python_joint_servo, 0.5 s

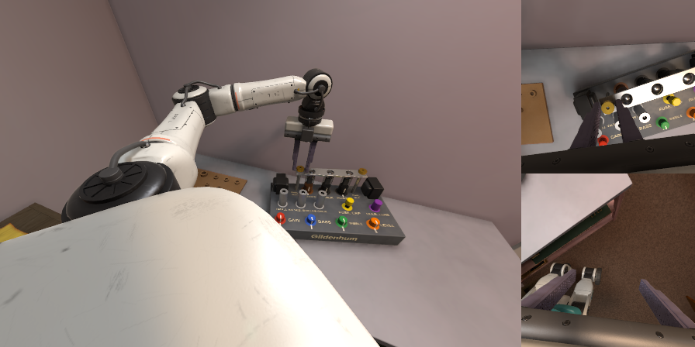R joints 112 63 -79 123 -64 109 -115, 330 -260 1092, 0 0 -100, 0 -100 0, 128. L joints 92 71 -84 94 -89 98 -109, 453 425 970, 1 0 -100, 74 -68 0, 31. Torso joints 356. Base. Head 62 40. Camera 110 75 1335, 36 68 -64, 88 -47 0
right.servo_j([1.951, 1.094, -1.378, 2.140, -1.117, 1.908, -1.999])
right.gripper.move(0.128)
left.servo_j([1.606, 1.233, -1.464, 1.649, -1.553, 1.705, -1.898])
left.gripper.move(0.031)
torso.move(0.356)
base.move(0.000, 0.000, 0.000)
head.move(1.082, 0.697)

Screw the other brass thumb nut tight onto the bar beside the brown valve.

right.servo_j([1.950, 1.094, -1.377, 2.140, -1.118, 1.908, -1.999])
left.servo_j([1.575, 1.230, -1.429, 1.642, -1.558, 1.715, -0.959])
